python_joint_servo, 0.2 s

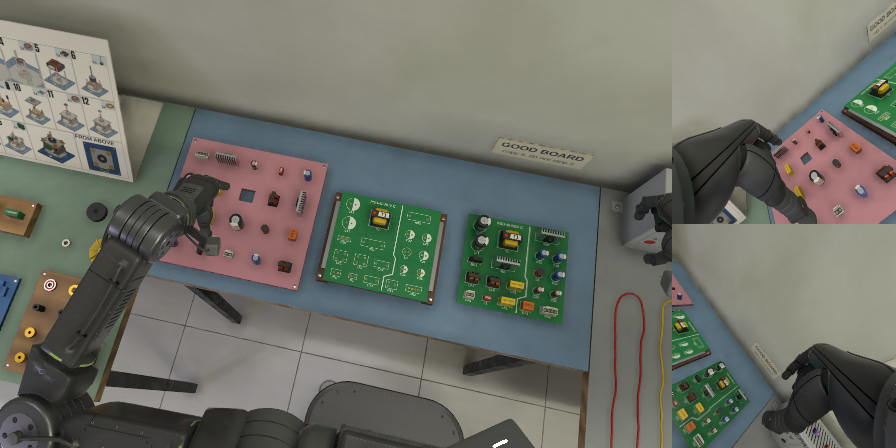R joints 153 59 -121 121 102 -69 44, 439 -199 357, 0 0 -100, 97 26 0, 29, tips 13 10 104, 12 68 105, 6 37 63, -8 34 56, -18 32 50. L joints -38 73 54 126 78 -74 22, 403 403 187, 0 -7 -100, -100 3 0, 60, tips 13 11 103, 13 -88 104, 5 -37 62, -9 -34 56, -18 -33 50. Torso joints 669. Base. Camera 152 145 1009, 31 7 -95, 22 -98 0
right.servo_j([2.664, 1.030, -2.114, 2.113, 1.789, -1.205, 0.768])
right.gripper.move(0.029)
right.move_thumb(0.013, 0.010, 0.104)
right.move_index(0.012, 0.068, 0.105)
right.move_middle(0.006, 0.037, 0.063)
right.move_ring(-0.008, 0.034, 0.056)
right.move_little(-0.018, 0.032, 0.050)
left.servo_j([-0.665, 1.273, 0.950, 2.198, 1.355, -1.292, 0.390])
left.gripper.move(0.060)
left.move_thumb(0.013, 0.011, 0.103)
left.move_index(0.013, -0.088, 0.104)
left.move_middle(0.005, -0.037, 0.062)
left.move_ring(-0.009, -0.034, 0.056)
left.move_little(-0.018, -0.033, 0.050)
torso.move(0.669)
base.move(0.000, 0.000, 0.000)

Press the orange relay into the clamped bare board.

right.servo_j([2.664, 1.030, -2.113, 2.112, 1.790, -1.205, 0.767])
right.gripper.move(0.030)
right.move_middle(0.006, 0.037, 0.062)
right.move_ring(-0.008, 0.034, 0.055)
right.move_little(-0.018, 0.033, 0.050)
left.servo_j([-0.483, 1.328, 0.694, 2.217, 1.319, -1.224, 0.478])
left.move_thumb(0.013, 0.010, 0.103)
left.move_index(0.013, -0.089, 0.104)
